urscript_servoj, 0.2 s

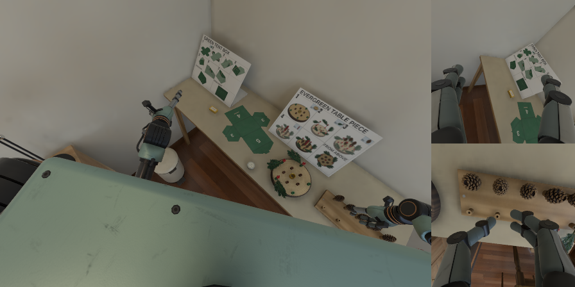R joints -23 58 80 62 -61 101, 293 -580 113, 0 1 -100, -36 -93 -1, 23, tips 0 -21 145, 12 20 147, -12 20 147. L joints -17 5 126 -26 -47 153, 515 329 350, 86 34 -38, 49 -73 47, 126, tips 0 75 145, 12 -74 147, -12 -74 147. Torso joints 932. Base. Camera 114 13 873, 45 11 -89, 24 -97 0
servoj([-0.4077, 1.0060, 1.3907, 1.0905, -1.0688, 1.7668]) # right
rq_move(208) # right
set_thumb([0.000, -0.021, 0.145]) # right
set_index([0.012, 0.020, 0.147]) # right
set_middle([-0.012, 0.020, 0.147]) # right
servoj([-0.3040, 0.0906, 2.2004, -0.4582, -0.8246, 2.6699]) # left
rq_move(0) # left
set_thumb([0.000, 0.075, 0.145]) # left
set_index([0.012, -0.074, 0.147]) # left
set_middle([-0.012, -0.074, 0.147]) # left
set_torso([0.932])
set_base([0.000, 0.000, 0.0000])

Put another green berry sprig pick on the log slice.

servoj([-0.5437, 1.1073, 1.3277, 1.2688, -0.9331, 1.6832]) # right
rq_move(207) # right
set_middle([-0.012, 0.020, 0.146]) # right
servoj([-0.3040, 0.0899, 2.2002, -0.4592, -0.8246, 2.6702]) # left
